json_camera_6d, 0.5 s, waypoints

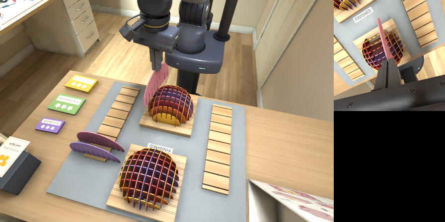R -30 -132 525, -2 61 80, -90 -36 25, 1. Base. Camera 1441, 2 -60 -80
{"arm": {"position": [-0.030, -0.132, 0.525], "rotation": [-0.437, 0.710, -0.552, -0.899, -0.360, 0.248], "gripper": 0.001}, "base": [0.000, 0.000, 0.000]}

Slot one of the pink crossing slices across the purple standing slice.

{"arm": {"position": [0.002, -0.136, 0.550], "rotation": [-0.242, 0.769, -0.592, -0.970, -0.203, 0.132], "gripper": 0.000}, "base": [0.000, 0.000, 0.000]}
